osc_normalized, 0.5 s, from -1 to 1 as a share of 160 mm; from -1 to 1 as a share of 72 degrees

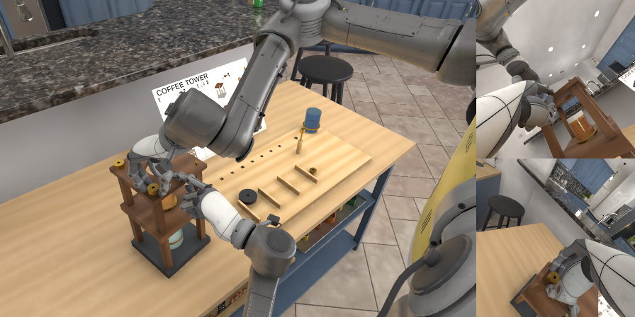R 604 141 322, 0 -1 -100, 99 11 0, 25, tips 15 31 134, 26 73 135, 6 72 135, -11 43 68. L 568 90 250, 87 6 -49, -49 -4 -87, 0, tips 27 -85 102, 30 -119 131, 5 -44 70, -11 -40 63. Base. Camera 186 463 836, 42 -64 -65, -83 -56 2

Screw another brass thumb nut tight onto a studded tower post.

[0.012, 0.004, 0.001, 0.001, 0.004, 0.692, 0.67, 0.009, 0.027, 0.000, 0.000, -0.038, -0.001, 0.005, -0.032, 0.000, 0.000, 0.000, 0.027, 0.000, -0.002, 0.000, 0.000, 0.000, 0.000, 1.00, 0.000, 0.000, 0.000, 0.000, 0.000, 0.000, 0.000, 0.000, 0.000, 0.000, 0.000, 0.000, 0.000, 0.000, 0.000]
